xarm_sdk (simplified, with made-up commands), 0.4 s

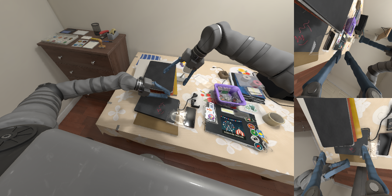R 565 -19 270, 2 39 -92, -5 -92 -39, 124. L 473 7 209, 23 -89 -41, 22 -36 91, 12. Camera 91 20 658, 58 16 -80, 27 -96 0
right.set_servo_cartesian([565.2, -18.8, 270.0, -156.8, -0.2, -3.0])
right.set_gripper_position(850)
left.set_servo_cartesian([473.3, 7.2, 208.7, 114.1, 6.5, 17.4])
left.set_gripper_position(86)

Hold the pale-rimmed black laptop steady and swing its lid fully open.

right.set_servo_cartesian([586.3, -2.3, 212.1, -152.7, 0.1, -4.7])
left.set_servo_cartesian([507.3, -24.7, 156.9, 102.3, -1.9, 26.0])
